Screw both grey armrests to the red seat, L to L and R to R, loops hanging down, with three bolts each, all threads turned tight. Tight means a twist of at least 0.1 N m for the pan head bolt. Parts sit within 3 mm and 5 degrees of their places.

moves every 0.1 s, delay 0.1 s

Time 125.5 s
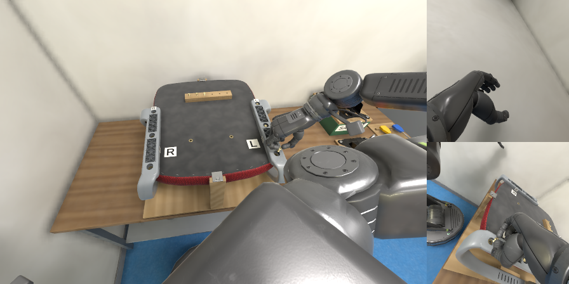C550 R552599329502600497400501497000t518535606i519555608m507545564r490542558l478541553e614517278 L372583266441528576537593494060t515491624i521416625m504416625r487415621l472413609e438618161 E457550

R499508501
R499504500
hold
hold
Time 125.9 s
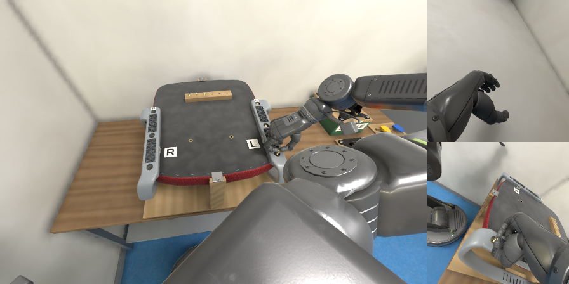C550 R552602329503600493400503497000t518535606i519555608m507545564r490542558l478541553e614518282 L372583266441529575537593494060t515491624i521416625m504416625r487415621l472413609e438618161 E457550

hold
hold
R498500501
R498501501
R498503500
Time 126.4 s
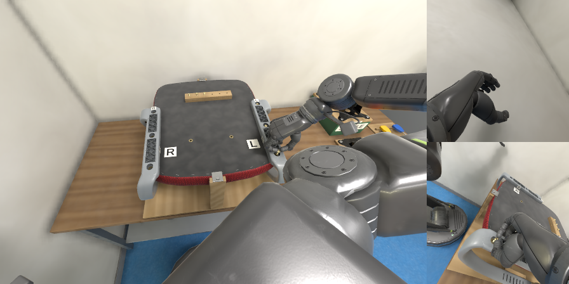C550 R552602329503600493400503497000t518535606i519555608m507545564r490542558l478541553e614518282 L372583266441529575537593494060t515491624i521416625m504416625r487415621l472413609e438618161 E457550

R498505500
R499505500
R499504500
R499502500
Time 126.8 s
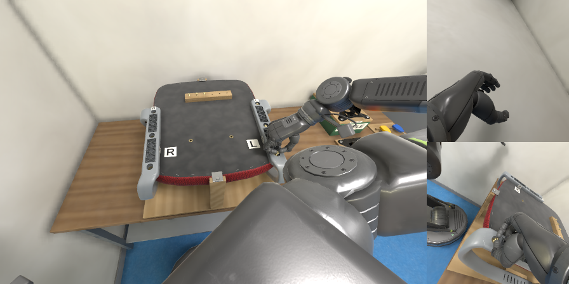C550 R552604329503600493400503497000t518535606i519555608m507545564r490542558l478541553e614518283 L372583266441528575537593494060t515491624i521416625m504416625r487415621l472413609e438618161 E457550

hold
hold
Rt500503499i501497499
Rt500501500i500499500
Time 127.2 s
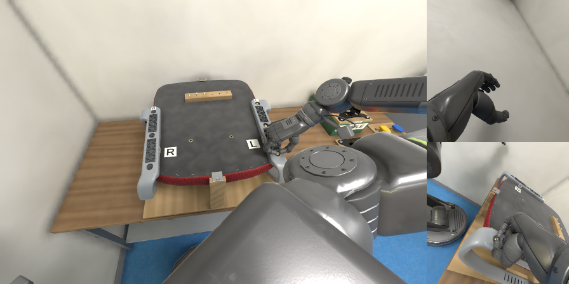C550 R552605329503600493400503497000t518535606i519555608m507545564r490542558l478541553e614519283 L372583266441528575537593494060t515491624i521416625m504416625r487415621l472413609e438618161 E457550

Rt500499500i500501500
Rt500498500
Rt500497500i500503499
Rt500496500i499506500m500499504r500500502l500499502
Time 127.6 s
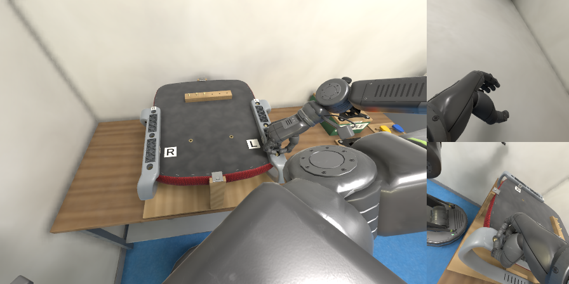C550 R552605329503600493400503497002t518534606i519556608m507545564r490542558l478541553e614519283 L372583266441528575537593494060t515491624i521416625m504416625r487415621l472413609e438618161 E457550

Rt500499500m500499507l500499504
Rm499499507r500499506
Rm499500506l500500503
Rm500500503r500499505
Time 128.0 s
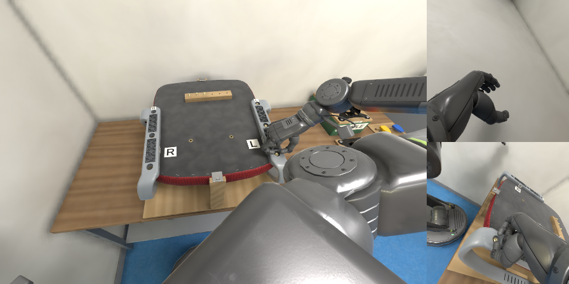C550 R552605329503600493400503497006t518532606i518562608m506544571r490541562l478540556e614519283 L372583266441528575537593494060t515491624i521416625m504416625r487415621l472413609e438618161 E457550

Rm500500502r500500502l500500502
Rr500500502
R498498500m500500501
R498491500l501499501
R498483502
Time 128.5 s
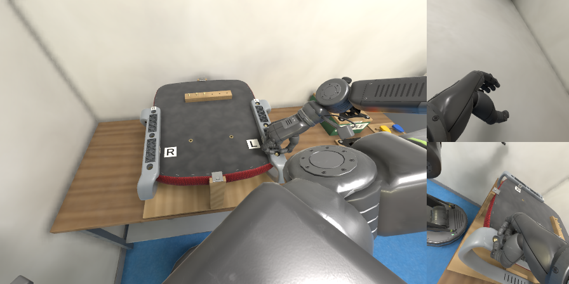C550 R552604329503600493400503497006t518532606i518562608m506543573r490541566l478540558e614519283 L372583266441528575537593494060t515491624i521416625m504416625r487415621l472413609e438618161 E457550

R493477508500501500500
R487476516500503500500
R478483528501505500500
R471493538501507500500e492501538
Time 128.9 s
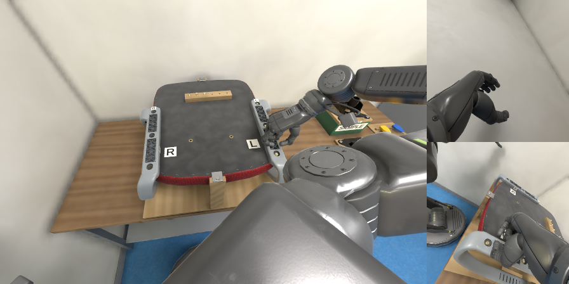C550 R549596332503600493400503499006t518532606i518562608m506543574r490540566l478539559e614517283 L372583266441528575537593494060t515491624i521416625m504416625r487415621l472413609e438618161 E457550

R467498541501507500500
R467499542501508500500
R468499542502508500500
R468499541502508501500
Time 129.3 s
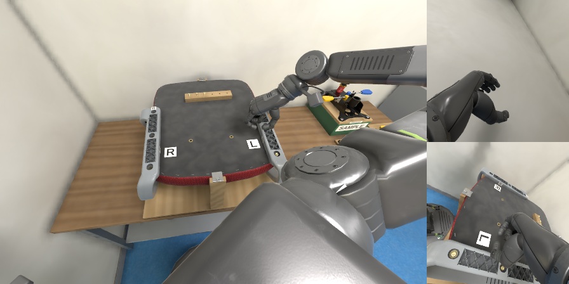C550 R537594349502600494400503509006t518532606i518562608m506543574r490540566l478539559e610519300 L372583266441529575537593494060t515491624i521416625m504416625r487415621l472413609e438618160 E457550

R467498541502508501500
R467498541502508500500
R467498542502508500500
R467499543502508500500
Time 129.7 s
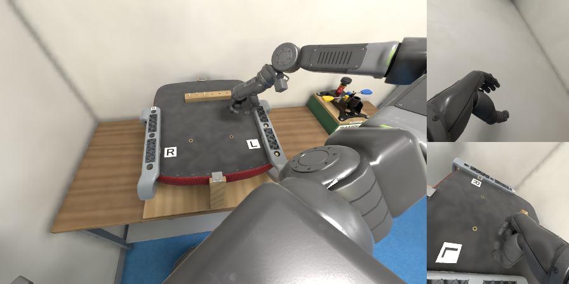C550 R524594366501600495402502521006t518532606i518562608m506543574r490540566l478539559e604528317 L372583266441528575537593494060t515491624i521416625m504416625r487415621l472413609e439618160 E457550

R468499542502507500500
R468499542502507500500
R468498541502508500500
R467498541502508500500
